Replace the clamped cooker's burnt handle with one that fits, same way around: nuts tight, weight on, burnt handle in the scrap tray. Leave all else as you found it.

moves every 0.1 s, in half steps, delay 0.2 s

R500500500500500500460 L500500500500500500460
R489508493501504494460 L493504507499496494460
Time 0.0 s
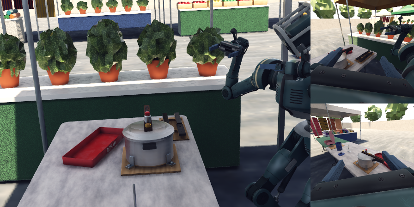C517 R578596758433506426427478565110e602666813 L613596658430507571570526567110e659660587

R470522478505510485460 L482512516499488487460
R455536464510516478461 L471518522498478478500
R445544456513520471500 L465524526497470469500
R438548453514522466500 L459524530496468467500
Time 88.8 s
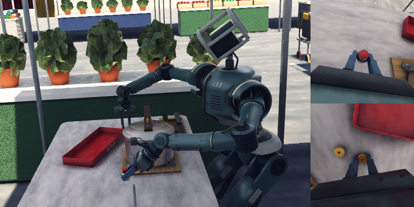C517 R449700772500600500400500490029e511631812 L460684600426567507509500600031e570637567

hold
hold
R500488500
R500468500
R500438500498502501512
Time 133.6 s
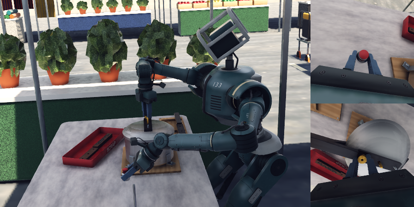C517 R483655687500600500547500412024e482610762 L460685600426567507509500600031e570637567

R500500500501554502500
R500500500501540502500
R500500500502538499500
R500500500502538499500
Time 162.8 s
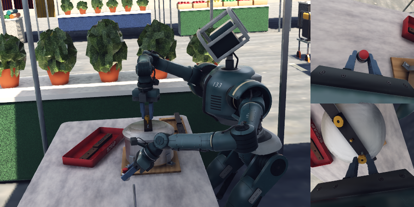C517 R484646660500600500595500468024e487598734 L460684600426567507509500600031e570637567

R498504501
hold
hold
hold
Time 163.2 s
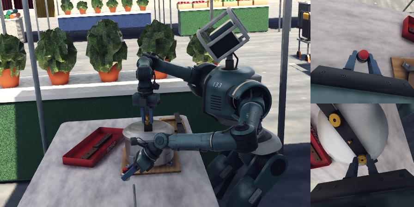C517 R484651660500600500595500468024e486600734 L460684600426567507509500600031e570637567

R500504500
R500508500
R500512500
R500512500
R500516500
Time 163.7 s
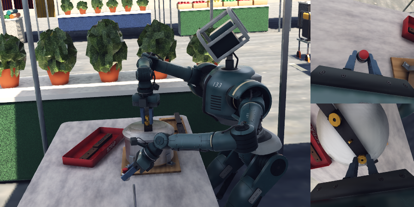C517 R484652660500600500595500468024e486600734 L460684600426567507509500600031e570637567

R500512500
R499508498
hold
R500500500
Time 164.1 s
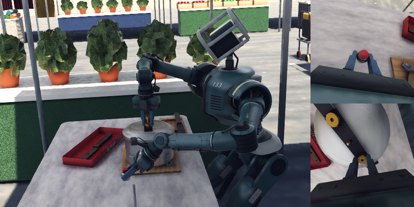C517 R484654660500600500595500468024e486601734 L460684600426567507509500600031e570637567

R499500498
hold
hold
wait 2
R499500498498546501500
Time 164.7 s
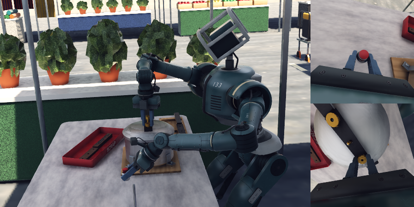C517 R484654660500600500595500468024e486601734 L460684600426567507509500600031e570637567

R499502498498592501500
R497502499499610503500
R497502499501612502500e512474500
R497502499501614502500
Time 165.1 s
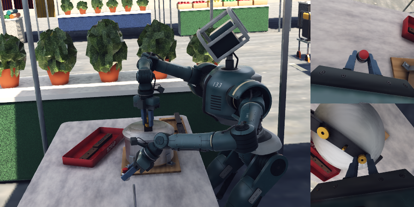C517 R484654660500600500579500439024e486600735 L460684600426567507509500600031e570637567

R497502499501614502500
R497502499501612502500
R497502499502612503500e516472492
R497502499504614502500
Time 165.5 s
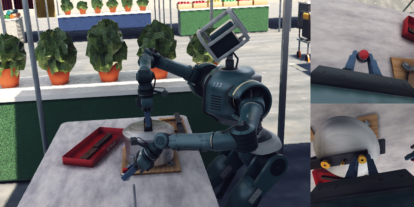C517 R484654660500600499498499400024e488595735 L460684600426567507509500600031e570637567

R497502499504614502500e520470490
R497502499501612502500
R497502499501612502500
R497504499503614501500e523472488
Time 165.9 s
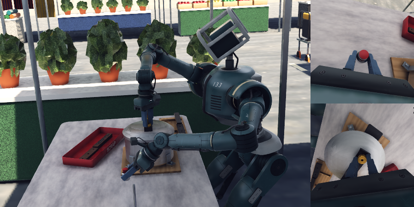C517 R484654660500600500432500427024e492589733 L460684600426567507509500600031e570637567

R497504499503614501500
R497504499503614501500
R497504499501614502500
R497504499502612503500e532470483
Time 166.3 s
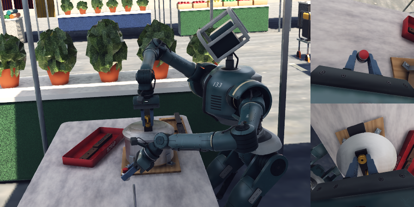C517 R484654660501600500401501512024e496584732 L460684600426567507509500600031e570637567

R497504499504612502500
R497504499504614502500
R497504499502614503500e520484487
R497504499502612503500e510492494
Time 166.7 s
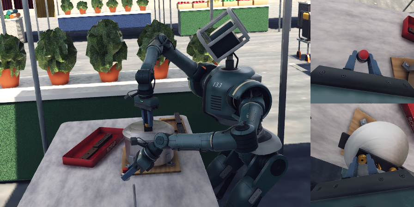C517 R484654660501600500442501582024e502578729 L460684600426567507509500600031e570637567

R497504499501612502500e506496494
R497504499501614502500e504496495
R497504499504614502500e502500496
R497504499503612501500e501502497
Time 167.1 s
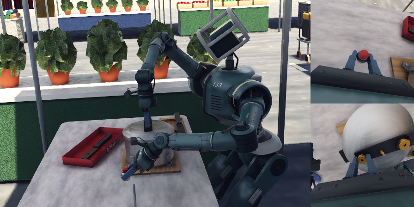C517 R484654660501600499522501598024e504576728 L460684600426567507509500600031e570637567

R497504499503602501500e506498494
R497504499503564501500
R497504499503524501500
hold
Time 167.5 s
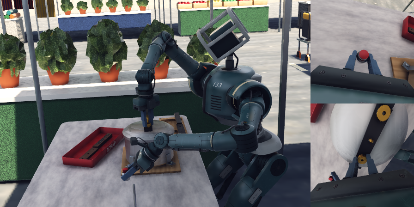C517 R484654660501600499580500561024e505575727 L460684600426567507509500600031e570637567

R497504499500500500500
hold
hold
R500500500500500500500
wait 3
R499502498500454500510
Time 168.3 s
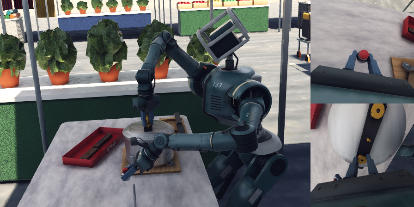C517 R484654660500600499586500551024e506575727 L460685600426567507509500600031e570637567

R497504499500408500500
R498502501499390498500
R500500500499390498500
R502500499499388498500
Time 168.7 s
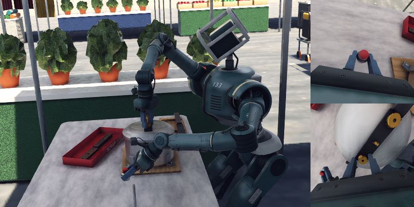C517 R484655660500600500556500583034e503577728 L460684600426567507509500600031e570637567

R500500500500388500500
R501500502500388500500e480522510
R501500502499388498500
R500500500499388498500
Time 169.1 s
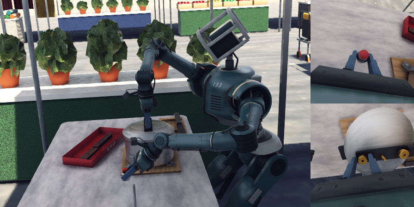C517 R484655660500600500477500597034e496584731 L460684600426567507509500600031e570637567

R500500500499388498500
R500500500499388498500e486522504
R500500500499388498500
R500500500497388499500
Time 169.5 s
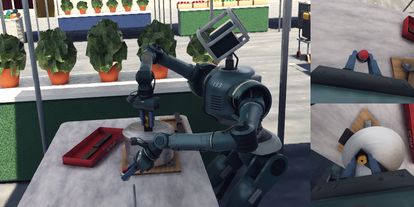C517 R484655660501600501412500548034e492589733 L460684600426567507509500600031e570637567

R500500500497388499500
R500500500500386500500
R500500500500386500500e490520499
R500500500499388498500
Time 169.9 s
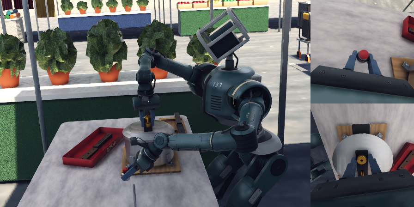C517 R484655660500600500405500468034e489595734 L460684600426567507509500600031e570637567

R500500500499388498500
R500500500500388500500
R500500500500388500500e493516500
R502500499499388498500
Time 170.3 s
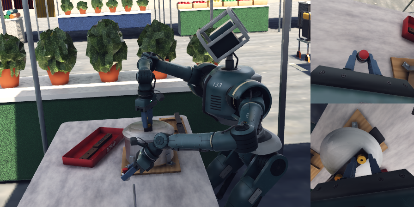C517 R484655660500600500452500412034e486600734 L460684600426567507509500600031e570637567

R500500500499388498500
R500502500499388498500
R500500500500388500500
R502500499500388500500e497512499
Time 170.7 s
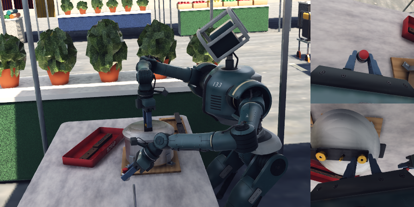C517 R484655660500600500542500409034e485604735 L460684600426567507509500600031e570637567

R500500500500404500466
R500500500500480500500
R500500500500562500500
R500500500500604500500
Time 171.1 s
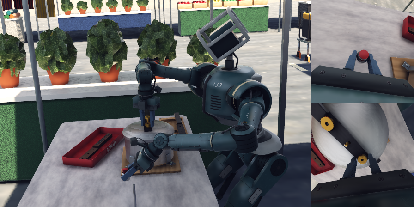C517 R484655660500600500591500458030e484607734 L460685600426567507509500600031e570637567

R500500500501612502500e507478500
R500500500501612502500
R500500500501612502500
R500500500501614502500
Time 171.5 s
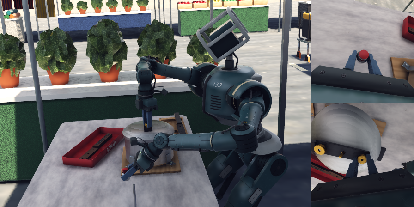C517 R484655660499600500539500408024e484605735 L460684600426567507509500600031e570637567

R500500500501614502500e510476496
R501500497501612502500
R501500497501612502500
R501500497500612500500e511476495
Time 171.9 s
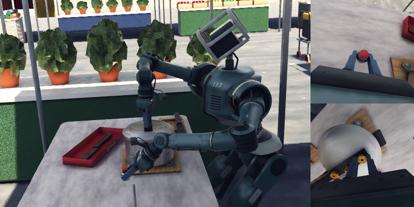C517 R484655660499600500458500409024e486600735 L460684600426567507509500600031e570637567

R501500497500614500500
R501500497501614502500
R500500496501612502500
R498500497501612502500e516474492
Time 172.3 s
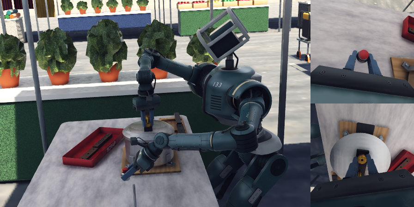C517 R484655660500600500404500471024e488595734 L460684600426567507509500600031e570637567

R498502497501612502500
R498502497501614502500
R498502497501614502500
R496502498501612502500e523470491
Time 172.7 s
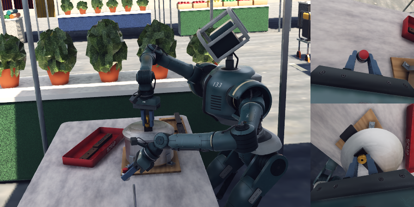C517 R484655660501600501414500551024e491590733 L460684600426567507509500600031e570637567

R496502498502612503500
R496502498502612503500
R496502498502612503500
R494502499502614503500
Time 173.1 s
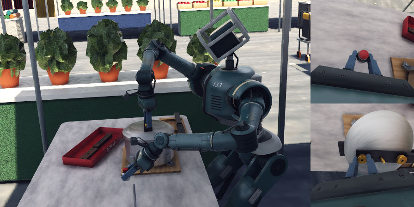C517 R484655660501600500480500598024e495585732 L460684600426567507509500600031e570637567

R496502500504612502500
R496502500504612502500
R496502500503604501500e534472479
R496502500503564501500
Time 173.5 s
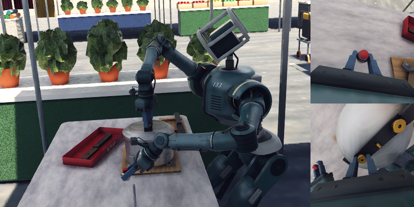C517 R484655660501600499559500580024e500579730 L460684600426567507509500600031e570637567

R497502502503524501500
hold
hold
R500500500500500500500
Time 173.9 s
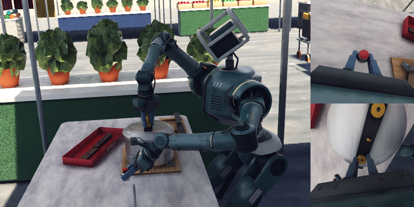C517 R484655660501600499586500551024e505575727 L460684600426567507509500600031e570637567

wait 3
R498500501500452500510
R497502502500406500500
R498502501500390500500
R500500500500390500500
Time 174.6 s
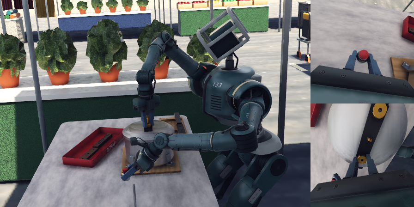C517 R484655660501600499584500554024e504576728 L460684600426567507509500600031e570637567

R500498500499388498500
R500498500499388498500
R500500500499388498500e479524508
R500500500500388500500
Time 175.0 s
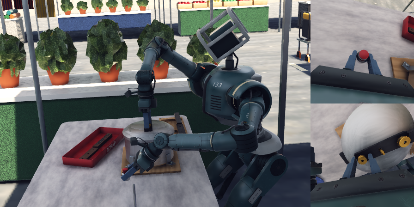C517 R484655660501600500508500600034e497582731 L460684600426567507509500600031e570637567

R500500500500388500500
R501500502499386498500
R500500500499386498500
R502500499499388498500e486524504
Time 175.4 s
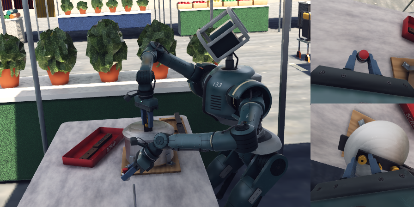C517 R484655660500600501432499573034e493588732 L460684600426567507509500600031e570637567

R502500499499388498500
R500500500499388498500
R498500501499388498500e489520505
R500500500499388498500
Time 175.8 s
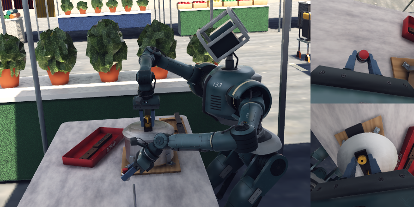C517 R484655660500600501400500498034e489594734 L460685600426567507509500600031e570637567

R502500499500388500500
R500502500500388500500
R500500500499388498500
R500500500499388498500e493516504
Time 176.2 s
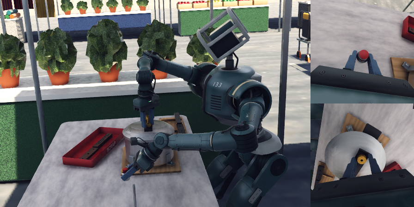C517 R484655660500600501427500432034e487599734 L460684600426567507509500600031e570637567

R500500500499388498500
R500498500499388498500
R500500500499388498500
R500500500498388501500
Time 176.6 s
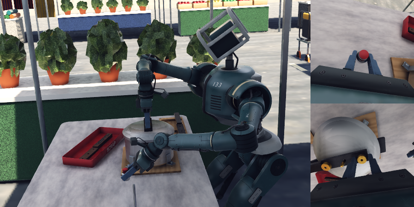C517 R484655660499600500512500401034e485603734 L460684600426567507509500600031e570637567

R502500499500388500500e497512499
R500500500500404500466
R500500500500480500500
R500500500500562500500
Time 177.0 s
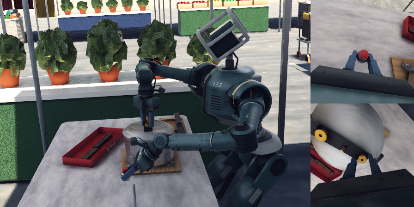C517 R484655660500600499581500442034e484607735 L460685600426567507509500600031e570637567

R498500501501604502500
R500500500501614502500e507478500
R500500500501614502500
R500500500501612502500
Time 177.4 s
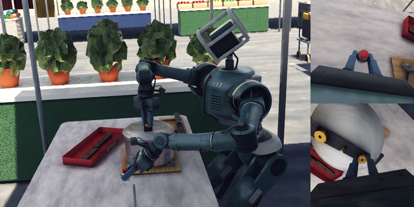C517 R484655660500600499573500432024e484606735 L460684600426567507509500600031e570637567

R500500500501612502500
R500500500503612501500e510476496
R499500498503612501500
R501500497501614502500
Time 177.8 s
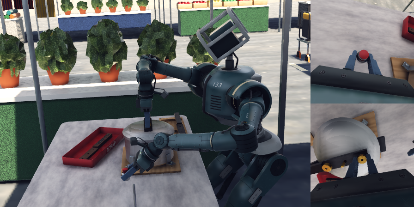C517 R484655660499600499498499400024e485602735 L460684600426567507509500600031e570637567

R501500497501612502500
R501500497501612502500e513476494
R499502498500614500500
R498502497501614502500
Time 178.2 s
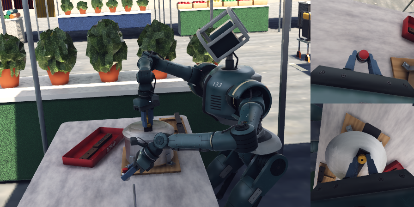C517 R484655660499600500424500435024e487598734 L460684600426567507509500600031e570637567

R498502497501612502500e516472492
R498502497501612502500
R498502497499612503500
R498502497499612503500
